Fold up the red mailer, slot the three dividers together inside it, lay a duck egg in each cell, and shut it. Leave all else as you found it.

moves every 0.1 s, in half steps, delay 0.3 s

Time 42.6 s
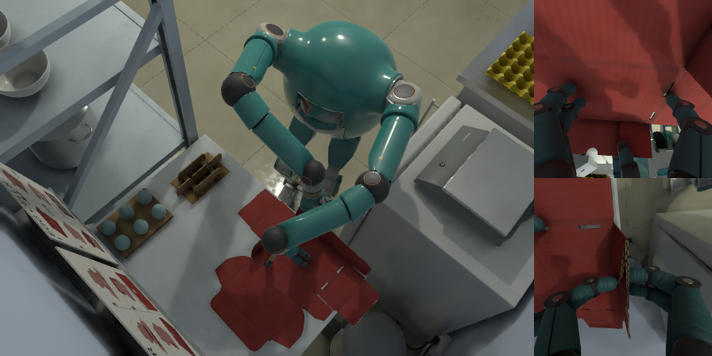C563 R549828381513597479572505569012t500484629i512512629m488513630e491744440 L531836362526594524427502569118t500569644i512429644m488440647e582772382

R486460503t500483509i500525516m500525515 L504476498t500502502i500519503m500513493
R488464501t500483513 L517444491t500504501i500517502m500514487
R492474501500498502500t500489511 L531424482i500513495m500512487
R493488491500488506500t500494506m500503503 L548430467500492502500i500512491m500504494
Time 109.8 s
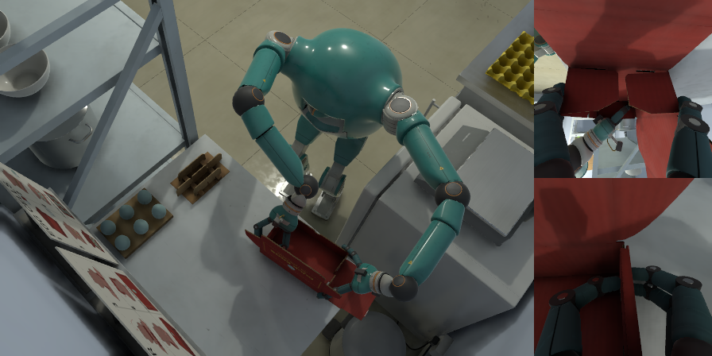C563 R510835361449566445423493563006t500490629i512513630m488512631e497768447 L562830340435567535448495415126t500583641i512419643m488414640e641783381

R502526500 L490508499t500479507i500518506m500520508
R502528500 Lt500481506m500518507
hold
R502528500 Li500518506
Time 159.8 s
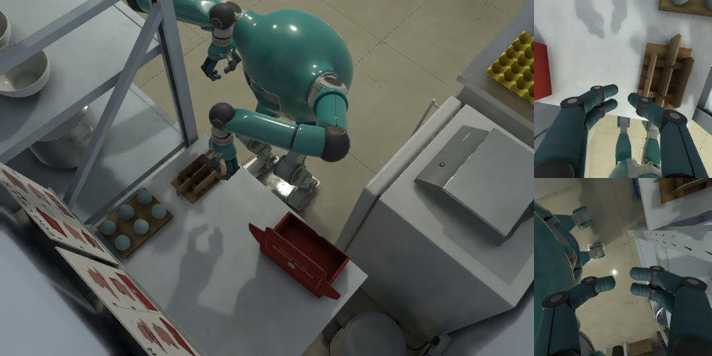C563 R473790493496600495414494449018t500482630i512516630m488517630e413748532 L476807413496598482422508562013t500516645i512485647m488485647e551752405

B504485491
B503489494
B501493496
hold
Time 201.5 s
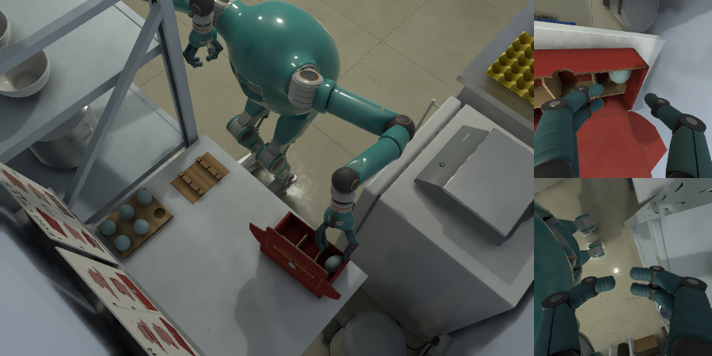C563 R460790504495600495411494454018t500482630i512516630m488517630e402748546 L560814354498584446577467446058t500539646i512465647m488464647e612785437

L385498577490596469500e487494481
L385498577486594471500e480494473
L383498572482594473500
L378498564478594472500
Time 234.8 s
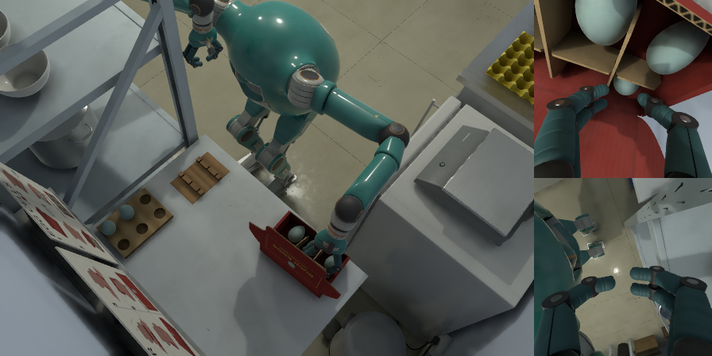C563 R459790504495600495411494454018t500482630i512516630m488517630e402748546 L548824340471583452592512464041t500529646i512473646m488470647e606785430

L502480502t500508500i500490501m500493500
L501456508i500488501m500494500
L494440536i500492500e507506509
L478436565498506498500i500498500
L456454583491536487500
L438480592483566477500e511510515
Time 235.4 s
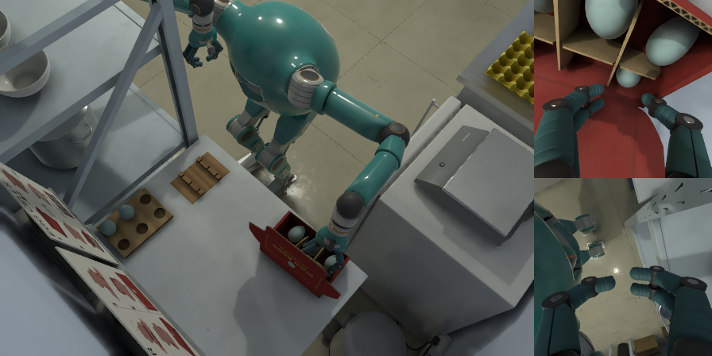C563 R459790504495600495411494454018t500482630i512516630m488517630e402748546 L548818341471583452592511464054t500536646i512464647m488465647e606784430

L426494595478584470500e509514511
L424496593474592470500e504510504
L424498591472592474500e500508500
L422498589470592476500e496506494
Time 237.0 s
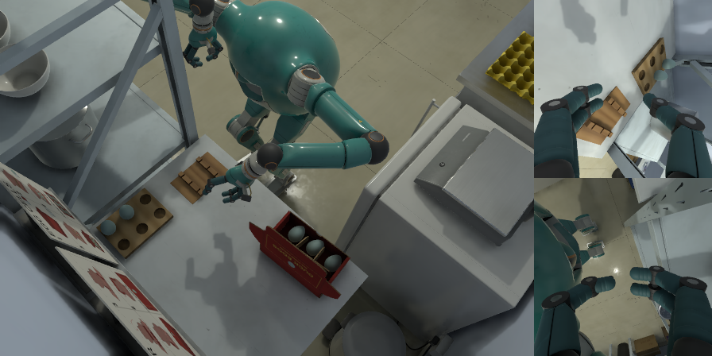C563 R459790504495600495411493454018t500482630i512516630m488517630e402748546 L471810393434574487425434500056t500537646i512464647m488464647e586774414

L387504487439574510500e401490475
L385504486437572514500e401512475
L387506487437570516500e401534475
L387506485437568518500
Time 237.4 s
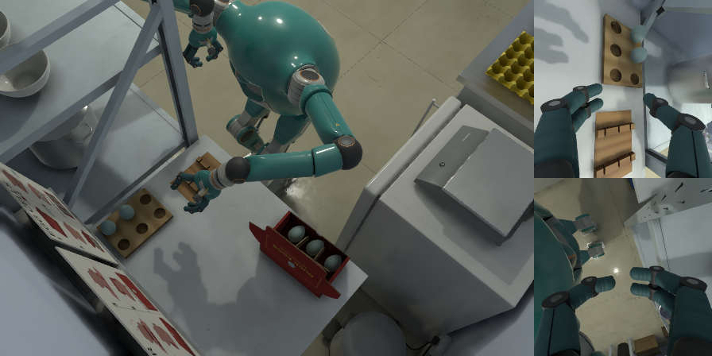C563 R459790504495600495411494454018t500482630i512516630m488517630e402748546 L446811391427568498448446567056t500537646i512464647m488464647e565768407

L383514486443558518500
L379528488455544515500
L408540490473526510500
L450548495488510505500
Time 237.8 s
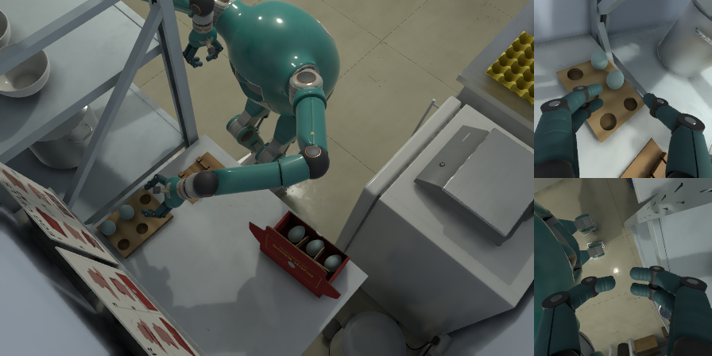C563 R460790504495600495411493454018t500482630i512516630m488517630e402748546 L421812389421561508497483598056t500537646i512464647m488464647e543773402

L482534495
L496514498
hold
hold
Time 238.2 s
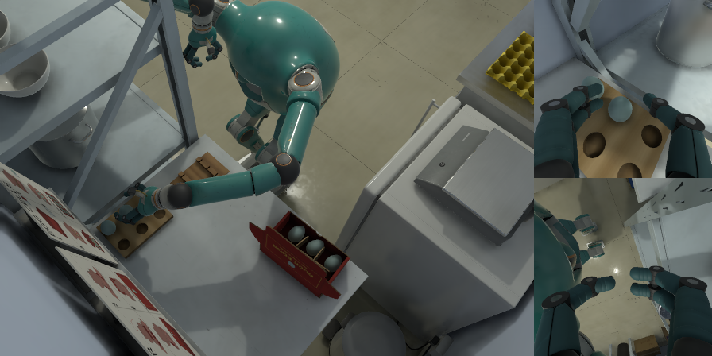C563 R459790504495600495411494454018t500482630i512516630m488517630e402748546 L404821388419558512515500599056t500537646i512464647m488464647e523784402

hold
hold
hold
L502498500
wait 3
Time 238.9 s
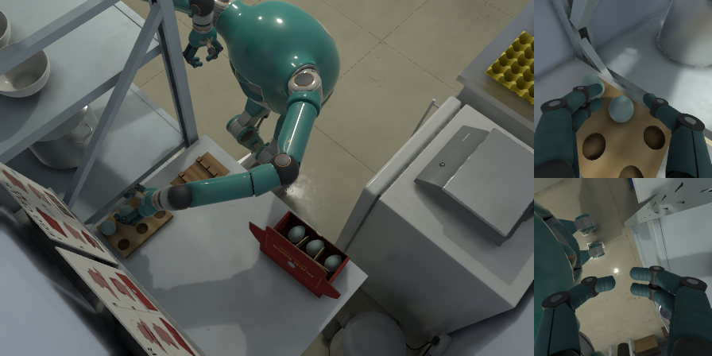C563 R459790504495600495411494454018t500482630i512516630m488517630e402748546 L404822387419557511514500599056t500537646i512464647m488464647e523785402

L500514500t500495500i500505500m500506500
L500530500
L500540500t500494500i500505500
L500540500t500494500i500506500m500506500
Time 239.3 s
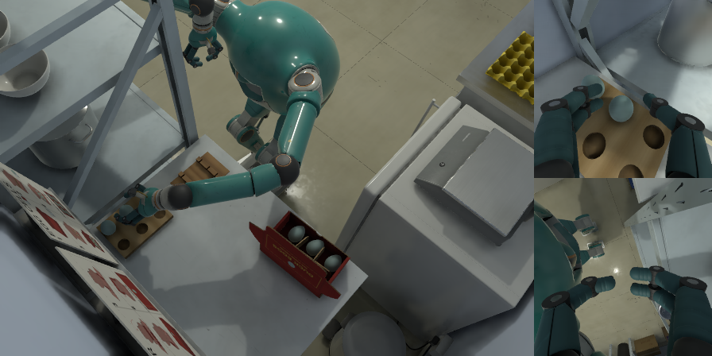C563 R459790504495600495411494454018t500482630i512516630m488517630e402748546 L404822387419557511514500599056t500537646i512464647m488464647e523785402

L500532500t500494500i500506500m500506500
L500520500t500494500i500506500m500506500
L500512502t500494499i500506499m500501499
L500506502t500498499i500501499m500503499
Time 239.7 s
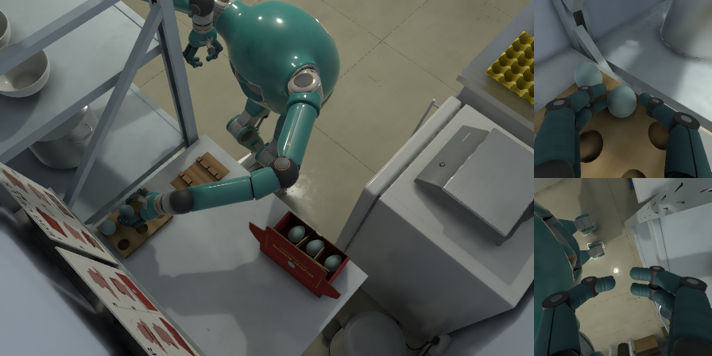C563 R459790504495600495411494454018t500482630i512516630m488517630e402748546 L404830387419557511514500599042t500530646i512470647m488471647e523789402

Lt500494498i500504499m500507498
Lt500491497i500508498m500511498
Lt500488497i500510498m500512497
hold
hold
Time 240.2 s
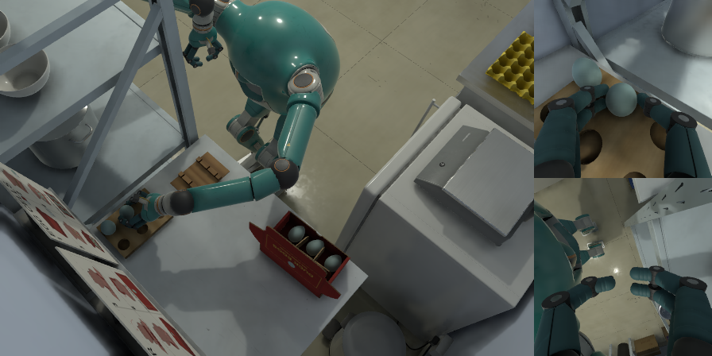C563 R459790504495600495411494454018t500482630i512516630m488517630e402748546 L404831387419557511514500599037t500526645i512474647m488471647e523790402

L502498500
L502490500e500488500
L500474500e498478502
L502456500
L512430501504496498500t500490497i500507498m500510498
L528424504512490495500t500491497i500506498m500509498
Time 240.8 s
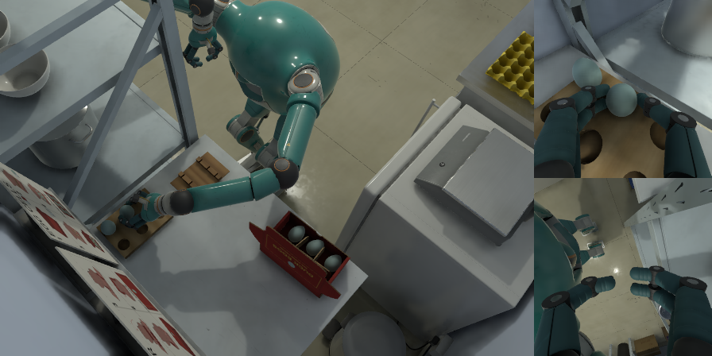C563 R459790504495600495411494454018t500482630i512516630m488517630e402748546 L404831387419558511514500599036t500526645i512474647m488471647e523789402

L552426505533470492500t500490497i500507498m500510498
L578450507553450485500t500488497i500508498m500511498
L594472508563438484500
L600488509565436486500
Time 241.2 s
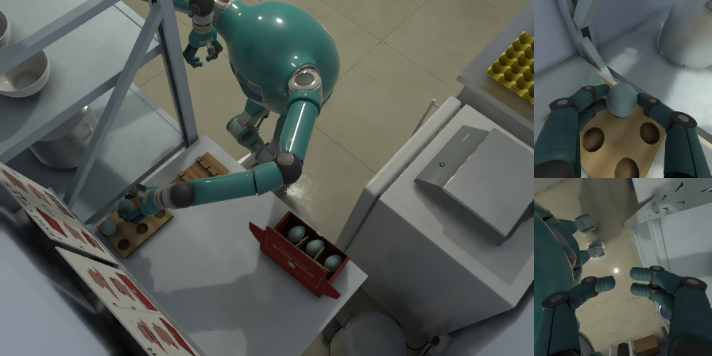C563 R459790504495600495411494454018t500482630i512516630m488517630e402748546 L407818387419558511511496599036t500526645i512475646m488472647e526782402

L600496509563436488500e589462514
L600498509563434488500e585470518
L600498511563432490500e587484520
L600498511561432492500
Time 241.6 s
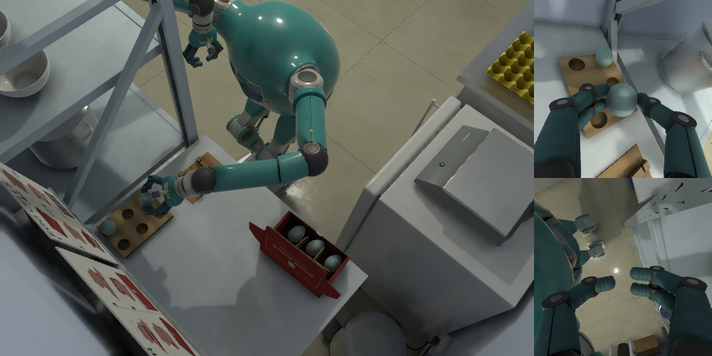C563 R459790504495600495411494454018t500482630i512516630m488517630e402748546 L426811389423563503468457584036t500526646i512475646m488472647e544770403

L600496511559430494500
L600496509558428496500
L600498509556428498500
L600498509556428500500
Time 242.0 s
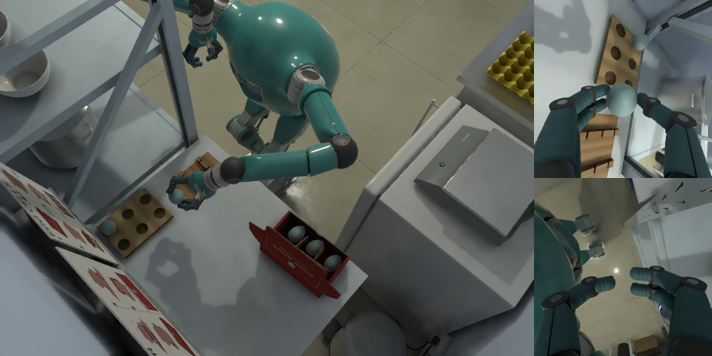C563 R459790504495600495411494454018t500482630i512516630m488517630e402748546 L448810391427569496434432533036t500526646i512475646m488472647e564766407

L600498507554426502500
L598496502552426503500
L598498496552424505500
L599500492550424507500e565528548
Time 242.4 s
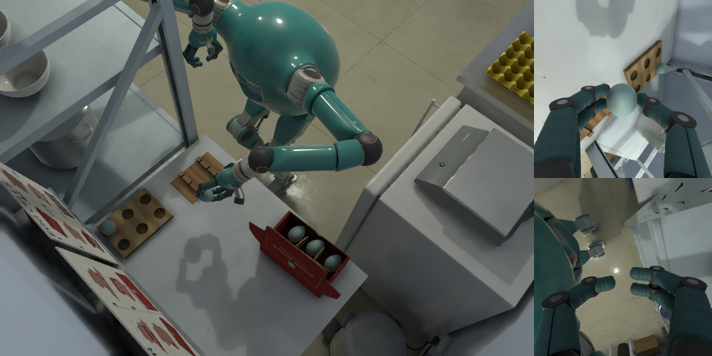C563 R459790504495600495411494454018t500482630i512516630m488517630e402748546 L470810393433573488434434466036t500526646i512475646m488472647e583773413

L599500486548424507500e559524550
L598498480546422509500e553526550
L594498468545422513500e541524545
L587498456543422515500e534518538
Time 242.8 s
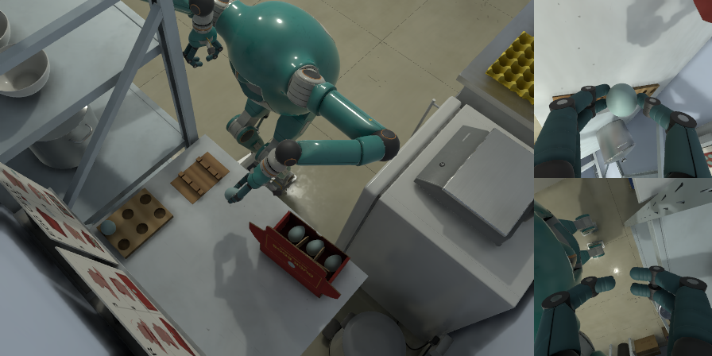C563 R459790504495600495411494454018t500482630i512516630m488517630e402748546 L492809392439577480471455416036t500526646i512475646m488472647e598781422

L576498441541420515500e519506523
L563500426537424514500e505494508
L550506405525450512500e493492491
L539512396512476505500e483490479
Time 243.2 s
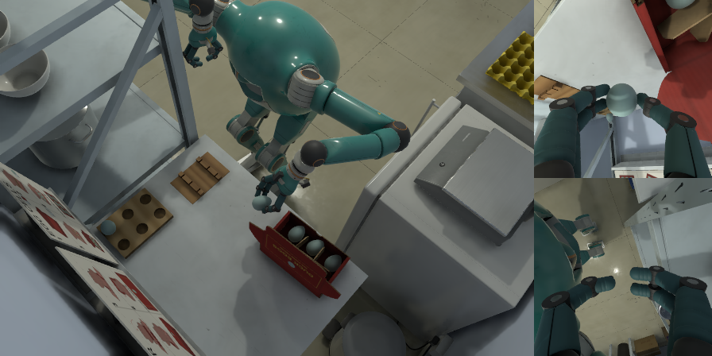C563 R460790504495600495411494454018t500482630i512516630m488517630e402748546 L512809385446579472528486405036t500526646i512475646m488472647e608786432

L517524419
L499530450
L493520478
L496506494
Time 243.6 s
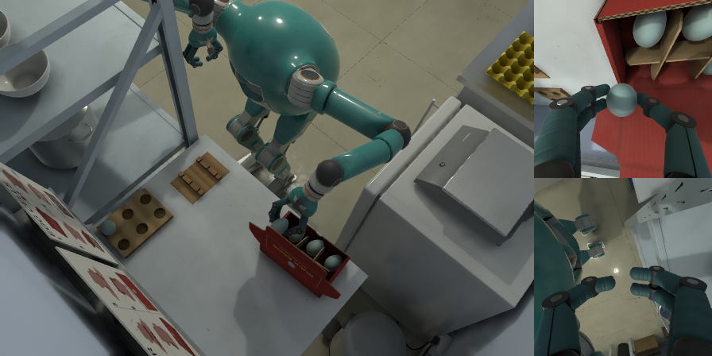C563 R459790504495600495411494454018t500482630i512516630m488517630e402748546 L524810366451581468563507422036t500526646i512475646m488472647e607784431

Lt500492498i500505499m500508498
hold
hold
hold
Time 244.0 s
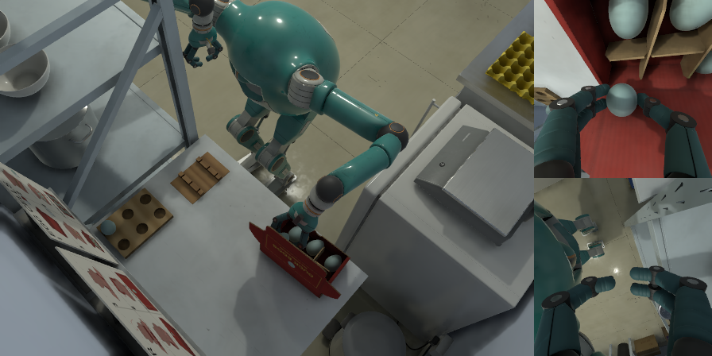C563 R459790504495600495411494454018t500482630i512516630m488517630e402748546 L524815359452582468563507423036t500526646i512475646m488472647e605783428

L500512500
L500526502
L502536500498498502500
L502538500
L500532500500500500500
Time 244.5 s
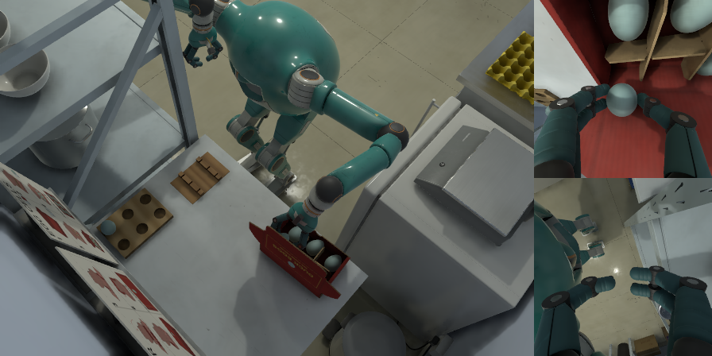C563 R459790504495600495411494454018t500482630i512516630m488517630e402748546 L524817359452582468563506423037t500527646i512474646m488472647e605783429

L498522500e498504498
Le500510498
L500508502
Lt500490497i500506499m500510498
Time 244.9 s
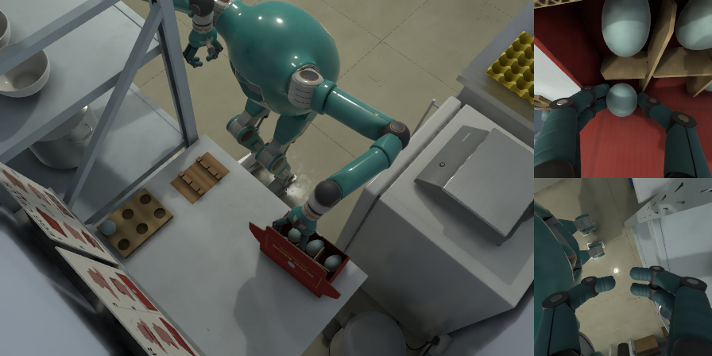C563 R460790504495600495411494454018t500482630i512516630m488517630e402748546 L524824359452581467563506423037t500527646i512474646m488472647e606783430

Lt500489497i500507499
Lt500491498i500506499m500508499
Lt500497499i500502499m500503499
Lt500501500i500499500m500499500
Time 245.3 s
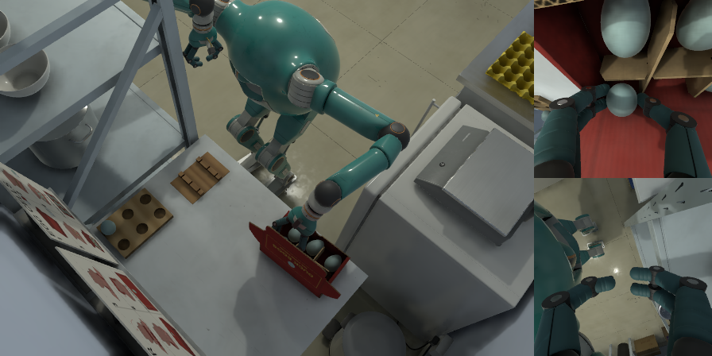C563 R460790504495600495411493454018t500482630i512516630m488517630e402748546 L524824359452581466563506423036t500526645i512475647m488472647e606784430

Lt500502500i500498500m500498500
Lt500503500i500497500m500497500
Lt500502500
Li500496500m500501500
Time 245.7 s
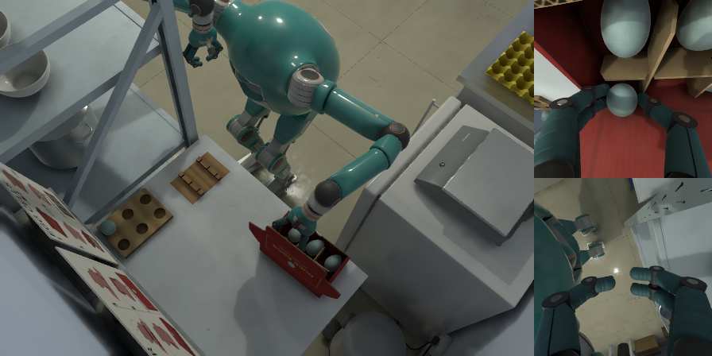C563 R459790504495600495411494454018t500482630i512516630m488517630e402748546 L524824359452581466563506423038t500528645i512474647m488470647e606784430

Lm500501500
Lt500502501i500495501
Lt500503501i500494501
L500506502
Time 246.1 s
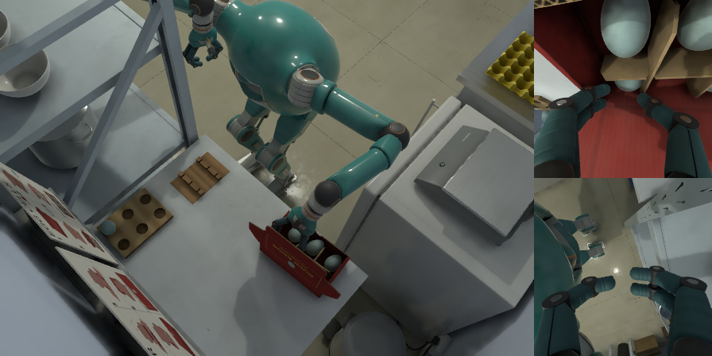C563 R459790504495600495411494454018t500482630i512516630m488517630e402748546 L524824359451581467563506423040t500528645i512474646m488469647e606784430

L500502502t500507501i500490500m500498500
L502486502t500512501i500485500m500494500
L501462510t500513501i500484500
L498440536t500505500i500492500
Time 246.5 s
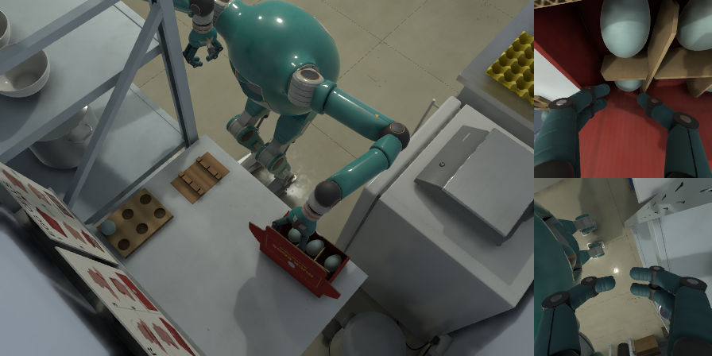C563 R459790504495600495411494454018t500482630i512516630m488517630e402748546 L524824359452581466563506423040t500529645i512474646m488469647e606784430

L494436566498506498500t500499499i500501500
L478454589484534493500i500504500e515514519
L455476597469566486500i500504500e509518511
L434490590459582483500t500499500e496506496
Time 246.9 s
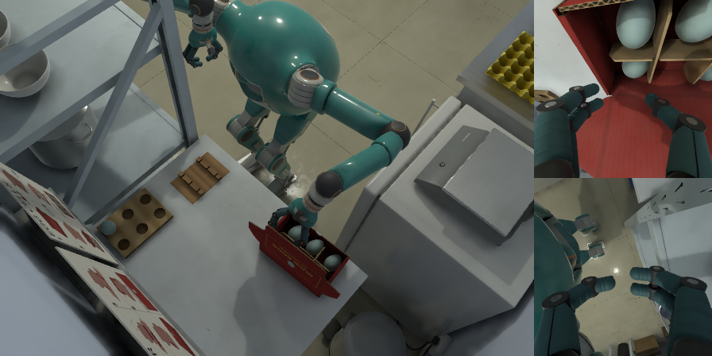C563 R459790504495600495411494454018t500482630i512516630m488517630e402748546 L524814365452581467563506423061t500540646i512460646m488464647e607784431

L415496575457584483500e480492475
L400500556455584485500e461482455
L389500537455584487500e450472445
L384502522452584491500
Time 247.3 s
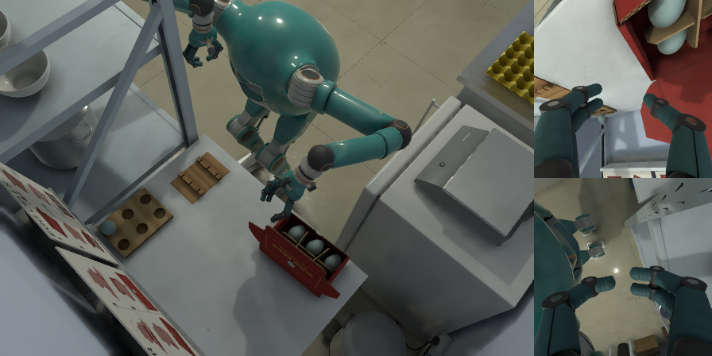C563 R460790504495600495411494454018t500482630i512516630m488517630e402748546 L513809384445579472519480404057t500537645i512463646m488464647e609786433

L383502510448582493500
L382502496446580494500
L383504486446580496500
L383504478444580498500
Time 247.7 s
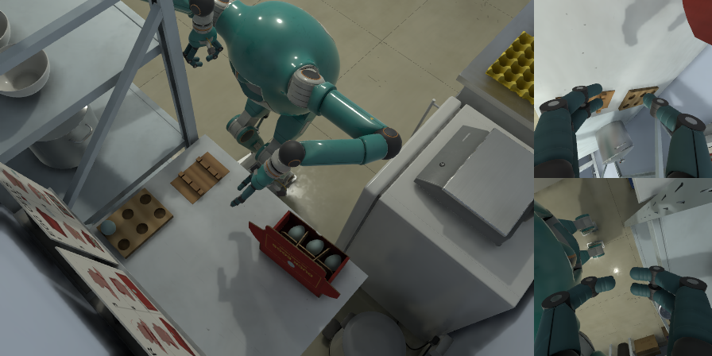C563 R459790504495600495411494454018t500482630i512516630m488517630e402748546 L488809392438576482460449424057t500537645i512464646m488464647e598780422

L385504474442578500500
L386504472440576504500e400476467
L384504472437576506500
L384504472435574508500
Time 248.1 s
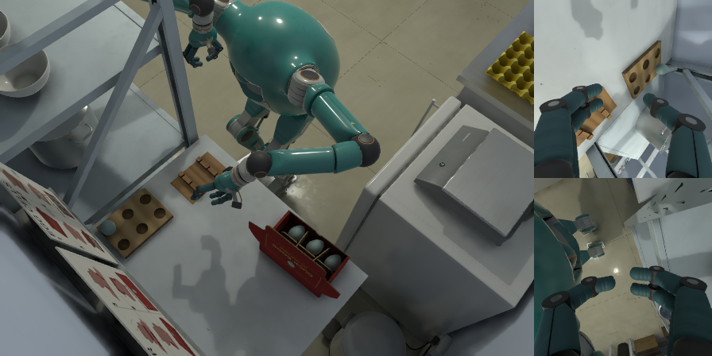C563 R459790504495600495411493454018t500482630i512516630m488517630e402748546 L463810389432573491429431485057t500537645i512464646m488464647e579771411

L386506472435572510500
L388504471435570512500
L390504471437568512500
L392504473437564514500
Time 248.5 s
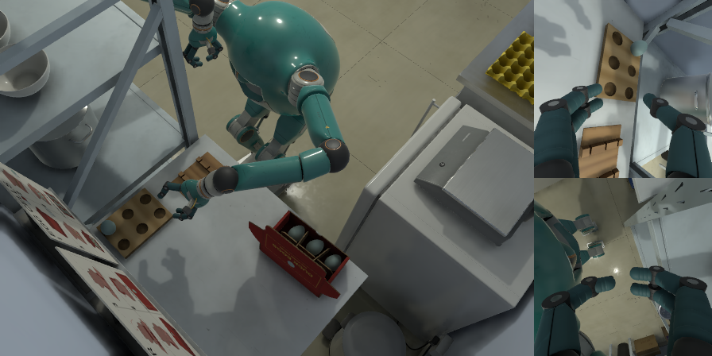C563 R459790504495600495411493454018t500482630i512516630m488517630e402748546 L437811384426567499443438554057t500537645i512464646m488464647e556768404

L393506475437560516500
L407510478447548515500
L423516481463532512500
L433516484475522508500
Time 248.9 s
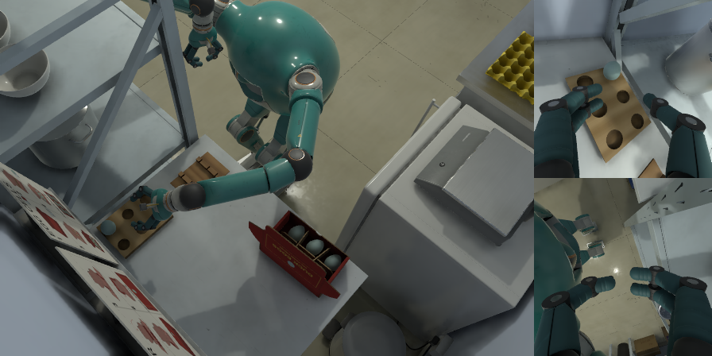C563 R459790504495600495411493454018t500482630i512516630m488517630e402748546 L413812379422562508486471595057t500537645i512464646m488464647e532777402

L439522486480518507500
L457536489
L476542492496502502500
L492526493
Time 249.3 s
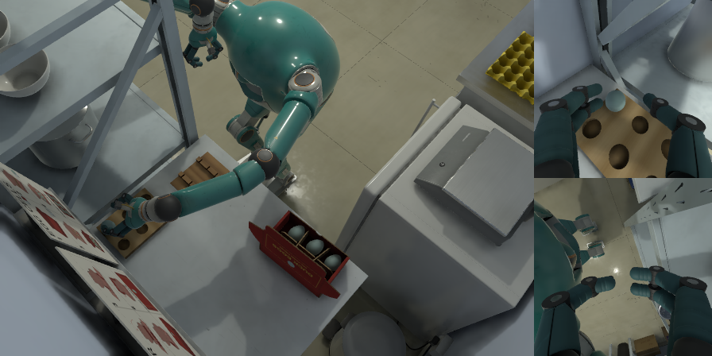C563 R460790504495600495411493454018t500482630i512516630m488517630e402748546 L396815375420558512512496599057t500537645i512464646m488464647e509786407

L498508496
hold
hold
L500514498t500495500i500505500m500506500
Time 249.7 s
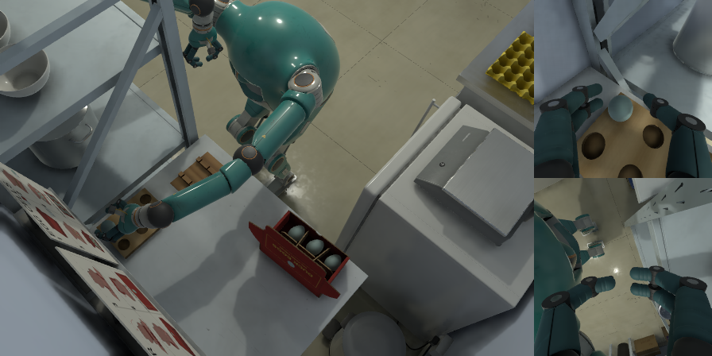C563 R460790504495600495411494454018t500482630i512516630m488517630e402748546 L392822374419558512515499599057t500537645i512464646m488464647e498792413

L500528498
L500538500t500495500i500505500
L500538500t500495500i500505500m500506499
L500532500t500495500i500505500m500506499
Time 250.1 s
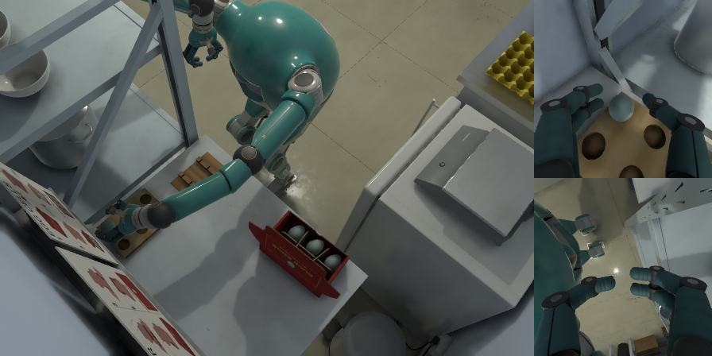C563 R459790504495600495411494454018t500482630i512516630m488517630e402748546 L392824374419558512514499599052t500535646i512466647m488466647e498792413

L498520500t500495500i500505500m500506500
L500510502t500495500i500505500m500501500
L500506502t500499500i500505500m500499500
Lt500499500i500501500m500502500
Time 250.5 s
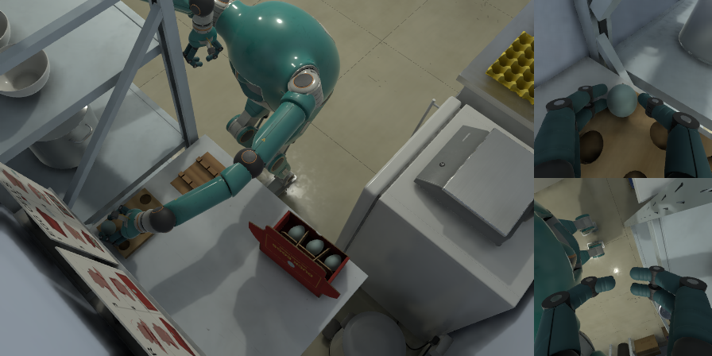C563 R459790504495600495411494454018t500482630i512516630m488517630e402748546 L392831374419558512514500599041t500529646i512471647m488471647e498796413

Lt500495499i500503499m500506499
Lt500490497i500506498m500509498
Lt500488497i500508498m500511498
Lt500489497
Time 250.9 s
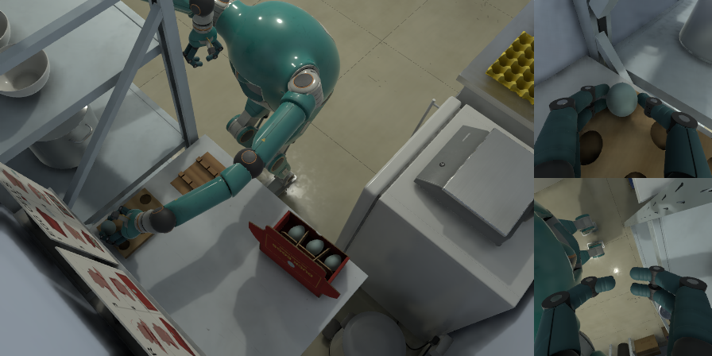C563 R460790504495600495411493454018t500482630i512516630m488517630e402748546 L392831374419557512514500599039t500528646i512474647m488471647e498797413

Li500508498
L500502500
L500498500
L500490500
L500474500
L502456500
L514432503
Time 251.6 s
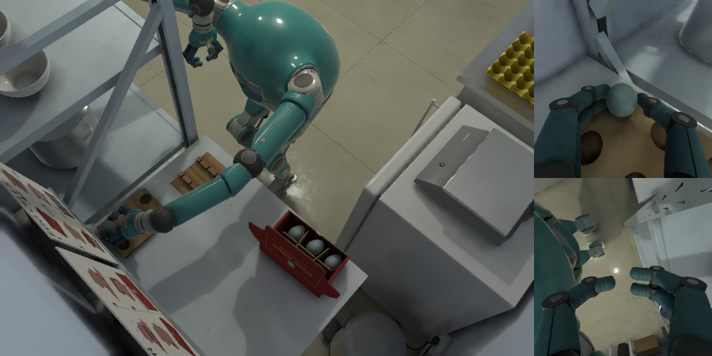C563 R459790504495600495411494454018t500482630i512516630m488517630e402748546 L392831374419558512514500599037t500527645i512474646m488472647e498797413

L528416506502496498500e550444473
L548432509516482495500
L563458514533470492500
L571476515541464489500
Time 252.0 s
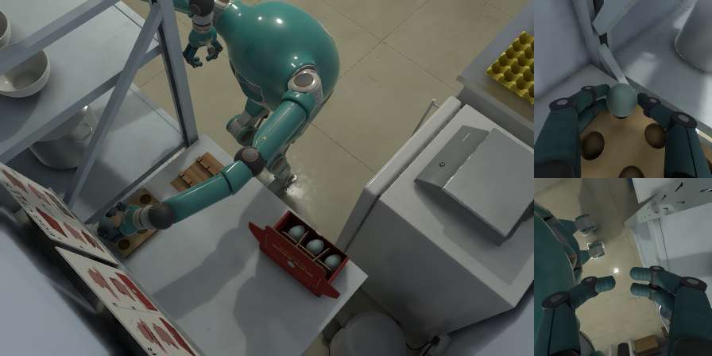C563 R459790504495600495411494454018t500482630i512516630m488517630e402748546 L393823374419558512514499599036t500527645i512475646m488472647e500792411

L585482520549456489500
L605492525557448488500
L618496528563442488500e627450496
L622498530563438488500e622452508
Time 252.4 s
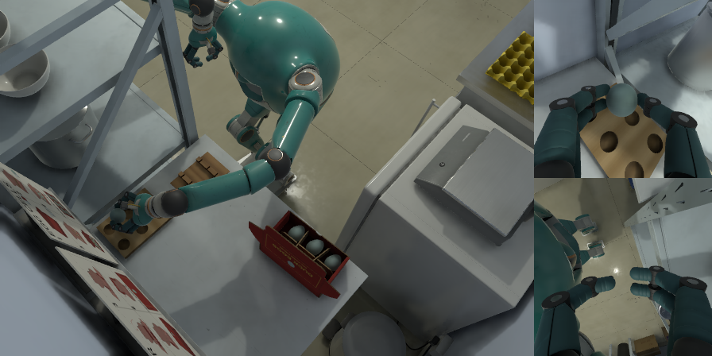C563 R460790504495600495411494454018t500482630i512516630m488517630e402748546 L405811376420560508494480598036t500527645i512475646m488472647e519781404

L622500530563436490500e619464516
L620498530563436492500
L622498528563434492500
L622498528561432494500
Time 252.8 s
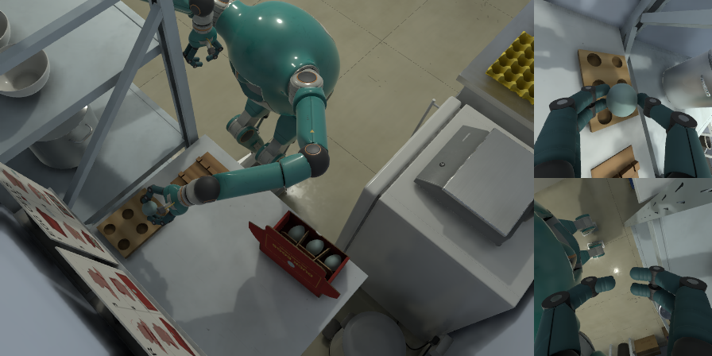C563 R460790504495600495411494454018t500482630i512516630m488517630e402748546 L430810382424564501454444569036t500527645i512475646m488472647e546771403

L622496528560432496500
L623496526558432496500
L623498520556430498500
L623498514554428500500
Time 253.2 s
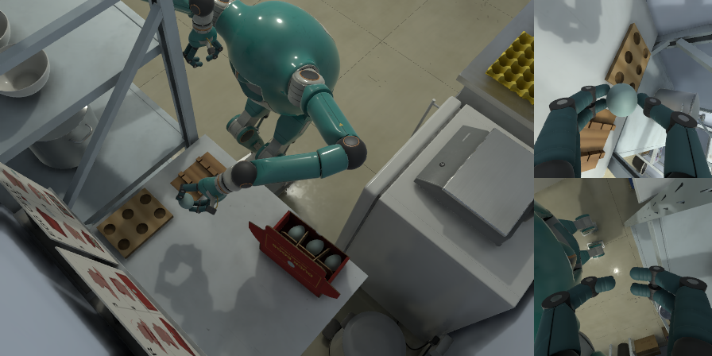C563 R459790504495600495411494454018t500482630i512516630m488517630e402748546 L456810388427569494431428509036t500527645i512475646m488472647e572769408

L624498502554428502500e586550560
L625498488554428504500e576550563
L622498474552426505500e564542562
L619498462550424505500e550530557
